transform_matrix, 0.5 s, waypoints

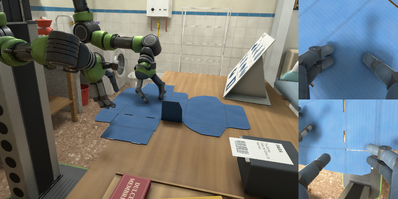R 433 -160 948, 29 39 -87, 9 -92 -38, 60, tips 0 -39 146, 12 38 147, -12 38 147. L 528 36 883, 43 -35 -83, -73 -68 -9, 49, tips 0 34 145, 12 -33 147, -12 -33 147. Base. Camera 715 -779 1206, -23 90 -37, 97 25 3
right matrix: 0.954 0.089 0.287 0.433 -0.031 -0.920 0.391 -0.160 0.299 -0.381 -0.875 0.948; gripper: 0.060; thumb: 0.000 -0.039 0.146; index: 0.012 0.038 0.147; middle: -0.012 0.038 0.147
left matrix: 0.534 -0.730 0.426 0.528 -0.647 -0.678 -0.351 0.036 0.545 -0.089 -0.834 0.883; gripper: 0.049; thumb: 0.000 0.034 0.145; index: 0.012 -0.033 0.147; middle: -0.012 -0.033 0.147
base: 0.000 0.000 0.000

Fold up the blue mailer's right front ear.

right matrix: 0.927 0.157 0.340 0.387 -0.009 -0.898 0.440 -0.153 0.374 -0.411 -0.831 0.869
left matrix: 0.535 -0.728 0.429 0.526 -0.656 -0.678 -0.333 0.035 0.533 -0.103 -0.840 0.872; gripper: 0.055; thumb: 0.000 0.039 0.147; index: 0.012 -0.033 0.146; middle: -0.012 -0.032 0.146
